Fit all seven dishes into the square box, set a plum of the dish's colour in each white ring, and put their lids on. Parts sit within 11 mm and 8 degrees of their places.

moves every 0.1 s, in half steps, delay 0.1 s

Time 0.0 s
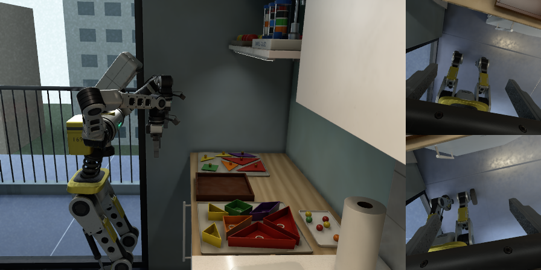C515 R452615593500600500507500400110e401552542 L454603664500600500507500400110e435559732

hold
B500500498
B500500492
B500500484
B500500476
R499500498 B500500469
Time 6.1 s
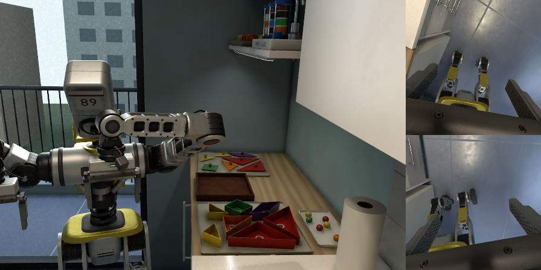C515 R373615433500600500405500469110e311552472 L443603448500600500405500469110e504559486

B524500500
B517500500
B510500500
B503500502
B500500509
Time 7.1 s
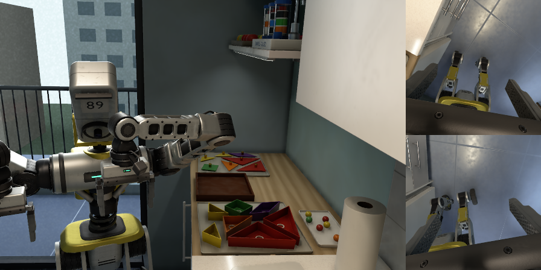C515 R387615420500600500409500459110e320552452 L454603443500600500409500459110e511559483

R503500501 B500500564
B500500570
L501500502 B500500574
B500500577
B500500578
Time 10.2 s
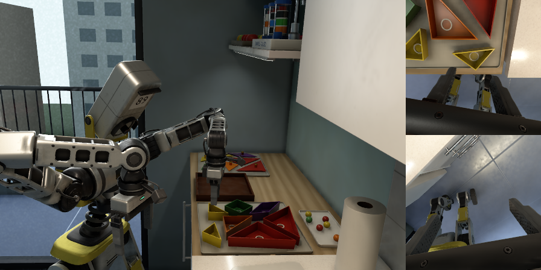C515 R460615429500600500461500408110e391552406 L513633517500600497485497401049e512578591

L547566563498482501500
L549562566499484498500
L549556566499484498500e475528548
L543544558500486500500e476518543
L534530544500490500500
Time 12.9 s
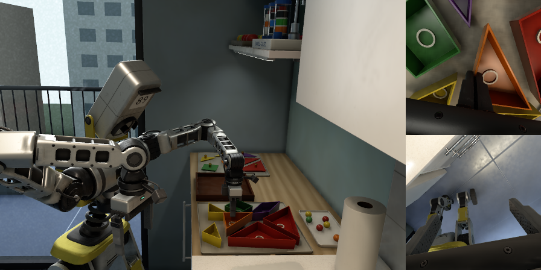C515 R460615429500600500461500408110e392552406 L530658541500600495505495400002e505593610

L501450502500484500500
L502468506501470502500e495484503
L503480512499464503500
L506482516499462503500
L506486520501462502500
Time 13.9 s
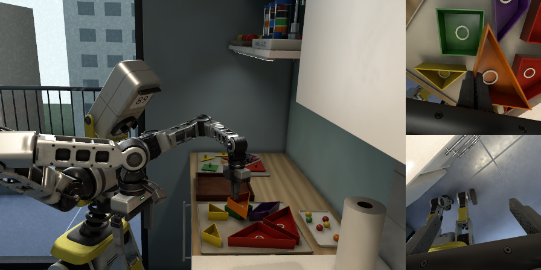C515 R460615429500600500461500408110e392552406 L533645549500600496560497420002e500590614

L506496523502464499500
L508496523500464500500
L508498523501464502500
L507500524501464502500
L507500524500462500500
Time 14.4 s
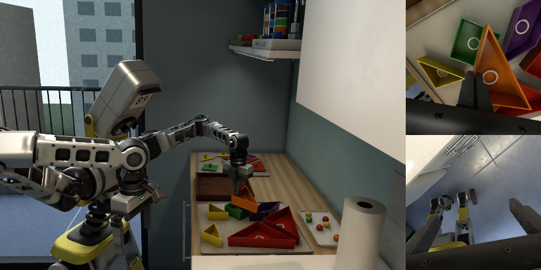C515 R460615429500600500461500408110e392552406 L535645555500600498583499445002e497591617

L507500524502462499500
L507500524503464501500e489498509
L508500523501464502500e492494506
L508498523500464500500e489502509
L507498524502464499500
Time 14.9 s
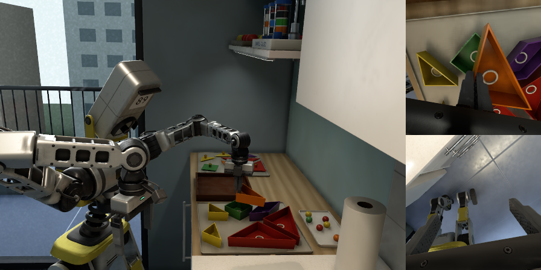C515 R460615429500600500461500408110e392552406 L537645562500600499597500478002e494591620

L507500524503464501500
L508500523500462500500
L508500523500462500500
L507500524502464499500
L508500523502464499500
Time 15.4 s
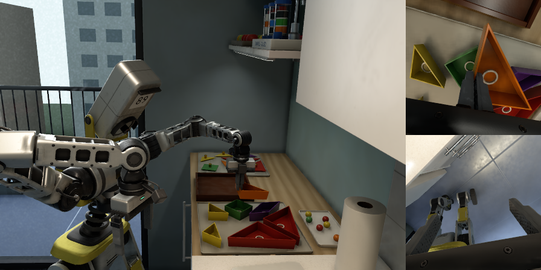C515 R460615429500600500461500408110e392552406 L539645568500600500599500513002e492593623

L508500523502464499500
L507500524503464501500
L507502524502464499500
L508502523502462499500
L508502523502462499500
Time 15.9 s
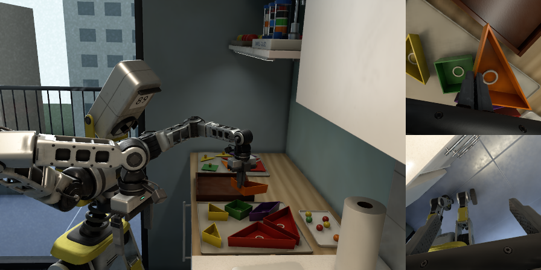C515 R460615429500600500461500408110e392552406 L541645575500600501589499546002e489595624

L507502524502464499500
L507502524502464499500
L507500522502464499500
L507502522502464499500
L507504524502464499500
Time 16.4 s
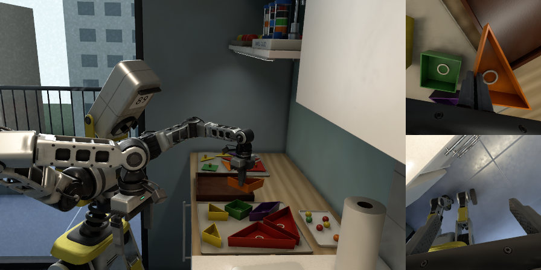C515 R460615429500600500461500408110e392552406 L543646581500600503567498574002e488596626

L507504524502462499500
L508502523502462499500
L508504523502464499500
L507506524501464497500
L507504524501464497500
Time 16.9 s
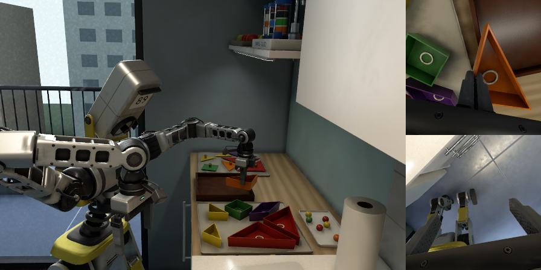C515 R460615429500600500461500408110e392552406 L545647588500600504537496593002e486597627

L507504522502464499500
L507506522502464499500
L507508522502464499500
L507508522502466499500
L504504514502478499500
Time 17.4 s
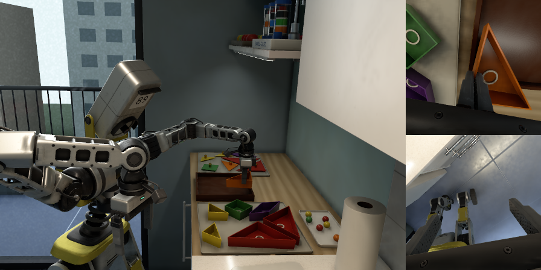C515 R460615429500600500461500408110e392552406 L547649594499600505503495600002e485598628

hold
hold
L500512500502500499500
L503528501
L501544502
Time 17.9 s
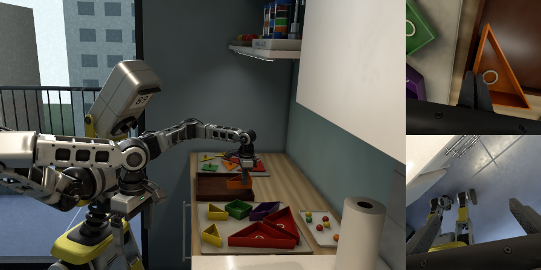C515 R460615429500600500461500408110e392552406 L547651595500600506496494600002e485598628

L500550500
L500540500
L500526500
L500512500
L500506500500498500512
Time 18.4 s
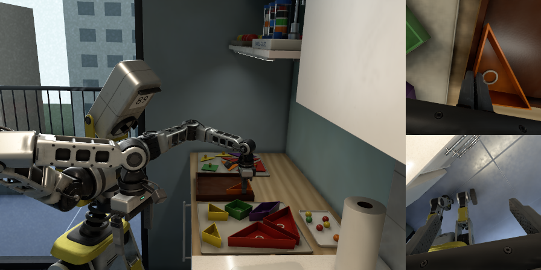C515 R460615429500600500461500408110e392552406 L547662596500600506496494600002e485599628

hold
hold
hold
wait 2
L499472498
L500446493500504500500
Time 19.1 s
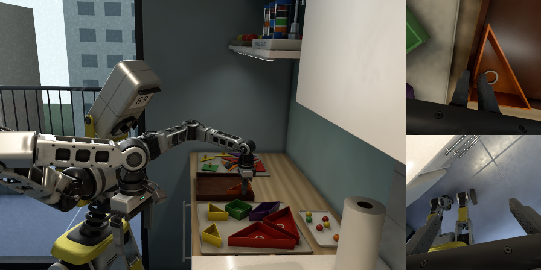C515 R460615429500600500461500408110e392552406 L547661596500600506495494600014e485599628

L508446461498516501500
L516460427497528502500
L520478405497532502500
L519492396497534502500e559476448
L518500394495536503500
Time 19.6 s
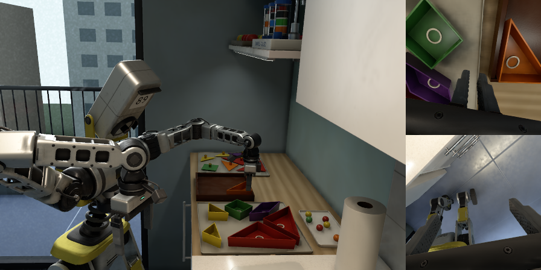C515 R460615429500600500461500408110e392552406 L551651579500600504516497599014e492596622

L521498395495534503500
L521500395497534502500
L521502395496534501500
L521504395494534502500
L521506395494534502500
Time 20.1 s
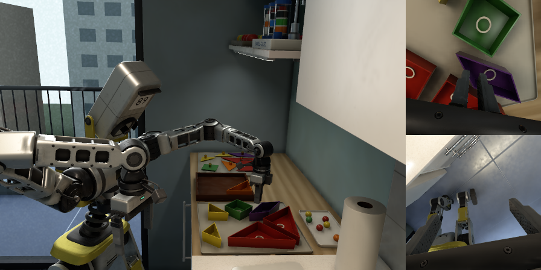C515 R460615429500600500461500408110e391552406 L557651550498600500548501588014e508591605

L521510395496536501500
L519514398496534501500
L515518415496528501500
L513516436494522499500
L508510466497512499500
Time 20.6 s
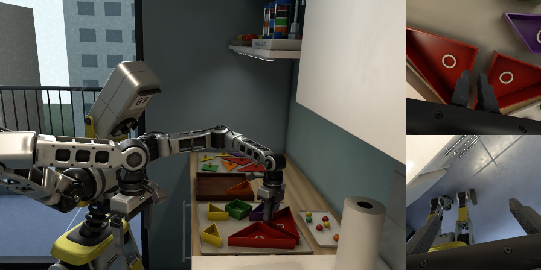C515 R460615429500600500461500408110e391552406 L562654524496600497572505570014e518593582

hold
hold
hold
hold
L499522503
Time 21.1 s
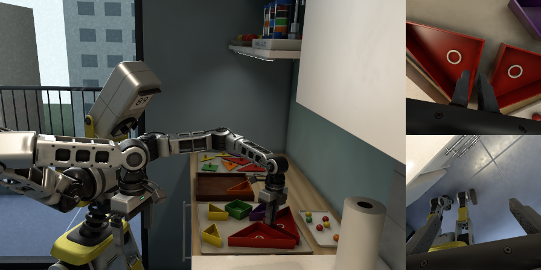C515 R460615429500600500461500408110e391552406 L562655521496600497574505567014e519594578

L501542504499498498500
L501542504
L501530502
L500514500
L500504500
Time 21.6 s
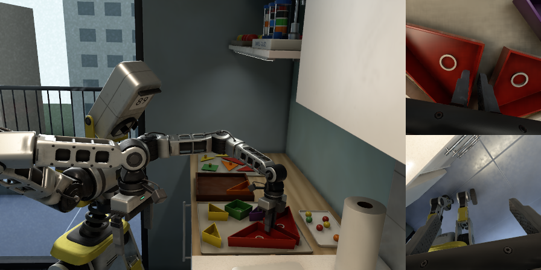C515 R460615429500600500461500408110e391552406 L563663522497600496573505568014e519597579

L500500500
L500500500500500500486
hold
hold
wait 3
L500482500
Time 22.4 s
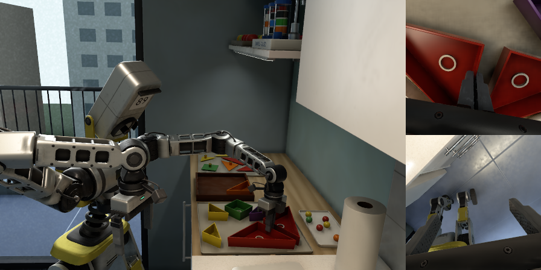C515 R460615429500600500461500408110e391552406 L563664522497600496573505568002e519598579

L500464500
L500444500
L498434504500502500500e498466504
L488436525500516500500e490466528
L476446550500530500500
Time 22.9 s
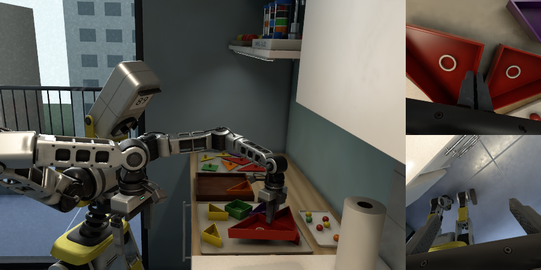C515 R460615429500600500461500408110e392552406 L562653522497600497574505567002e519593580

L466466568500536500500
L462482576500536500500
L460494580501536502500
L459498583501536502500
L459498583500536500500
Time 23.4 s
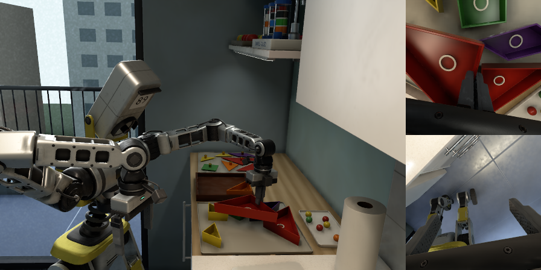C515 R460615429500600500461500408110e392552406 L553645540497600498591504541002e511590598

L458498581500536500500
L458500581501536502500
L459500583501536502500
L459500583501536502500
L458498581501536502500
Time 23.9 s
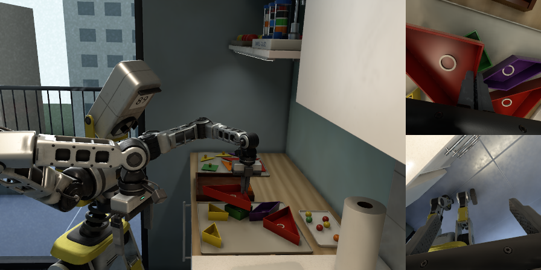C515 R460615429500600500461500408110e392552406 L542645563497600499600503507002e497594618

L460498580501536502500
L460498580501536502500
L459500583501536502500
L459500583501538502500
L458502581501538502500
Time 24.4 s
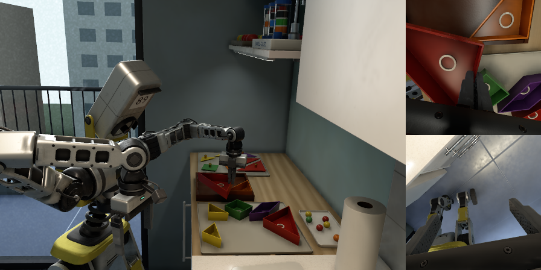C515 R460615429500600500461500408110e392552406 L531645585497600501596503472002e478600631

L458506581502536503500e431526522
L460510580501536504500e430530518
L461514579499536503500e430522513
L465516569501532502500e439500509
L472516555503526501500e451488506
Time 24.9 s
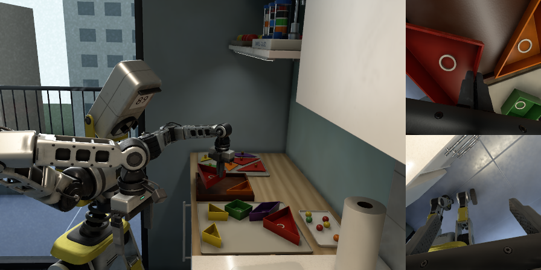C515 R460615429500600500461500408110e392551406 L519647607496600502581504441002e458607637

L484508530501514502500e473488503
L495502511501504502500
hold
hold
L501498497
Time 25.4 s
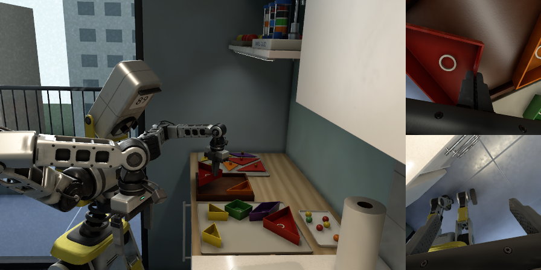C515 R460615429500600500461500408110e392552406 L515649615496600504573505432002e451605638

hold
L501506497
L499518498
L499534498
L499548498
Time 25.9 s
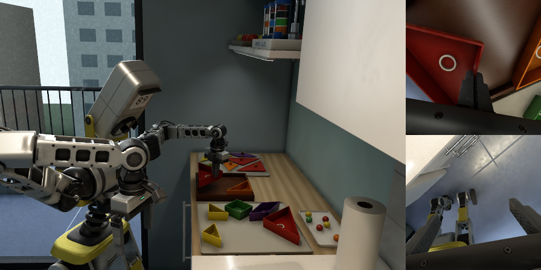C515 R460615429500600500461500408110e392552406 L515651614496600504573505432002e451605638

L500548500
L500534500
L500518500
L500506500
L500502500500500500512
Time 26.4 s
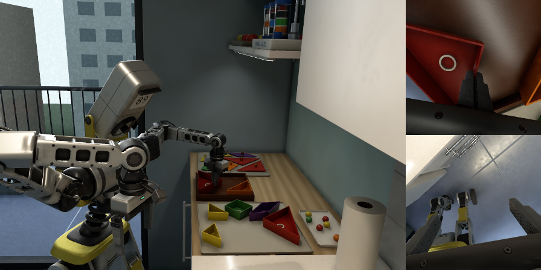C515 R460615429500600500461500408110e392552406 L515662614496600504573505432002e450604638

hold
hold
hold
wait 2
L500474500e496508501
L504448495e504510499
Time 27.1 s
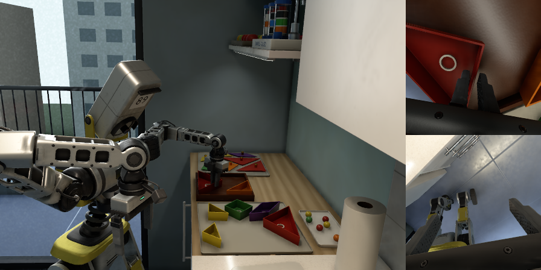C515 R460615429500600500461500408110e392552406 L515662614496600504573505432014e450604638

L527448468499496498500
L553462438498494497500
L569480423498494497500
L573492418497492495500
L574498417497492495500
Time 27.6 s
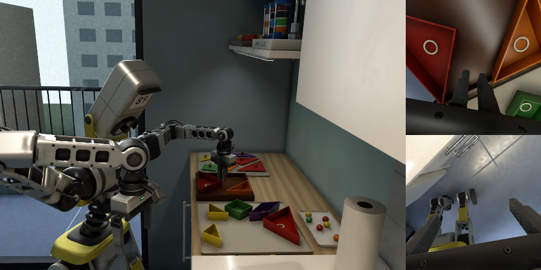C515 R460615429500600500461500408110e392552406 L525651603498600502575503434014e463603636

L576500416497494495500
L575504414497494495500
L573504415497492495500
L574508417497492495500
L573514418497494495500e573488439
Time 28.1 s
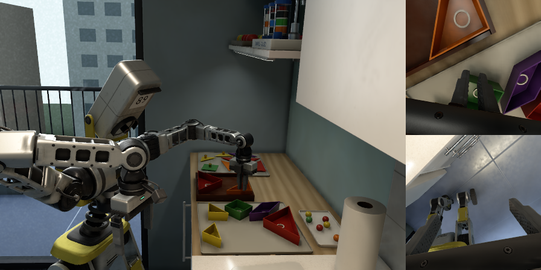C515 R460615429500600500461500408110e392552406 L546651580502600500580498440014e488599625

L560518431497496495500e557490445
L546518450497496495500
L525510473
hold
L501500502
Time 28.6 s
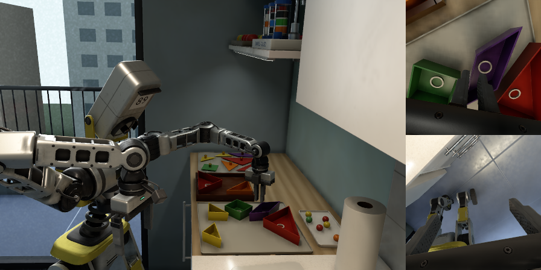C515 R460615429500600500461500408110e391552406 L560655564505600497582494443014e503597612

L499500503500500500500
L501504502
L499522503
L499540503
L499542503498500501500
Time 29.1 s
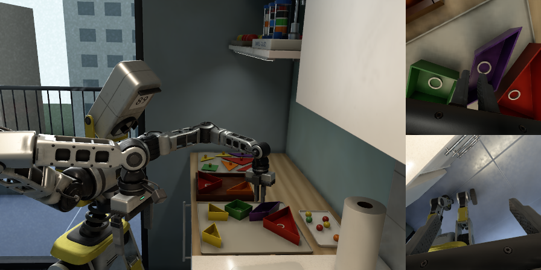C515 R460615429500600500461500408110e392552406 L560657564505600497582494444014e503598612

L500530500
L498516501
hold
hold
L500500500500500500486
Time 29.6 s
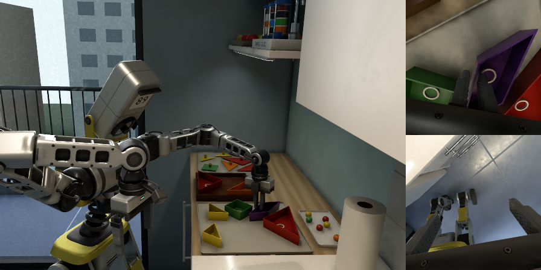C515 R460615429500600500461500408110e392552406 L560664564505600496582494444014e503600612

hold
hold
hold
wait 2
L500482500
L500462500
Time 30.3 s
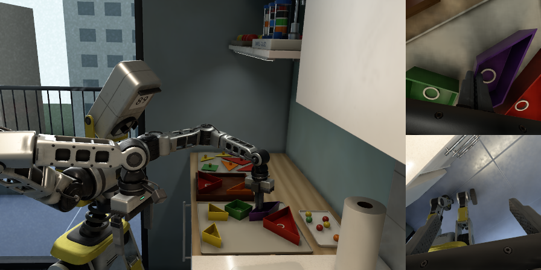C515 R460615429500600500461500408110e392552406 L560664564505600497582494444002e503600612

L501444497
L499436503
L493436529501490502500
L485444560501480502500
L478464582500476500500
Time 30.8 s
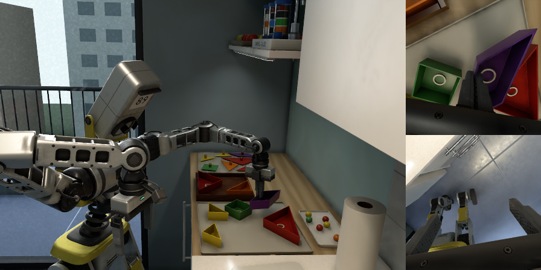C515 R460615429500600500461500408110e392552406 L559650567504600497584495446002e501596614

L474484594500474500500
L473496600500474500500
L475498599500474500500
L475500599503474501500
L473500600503476501500
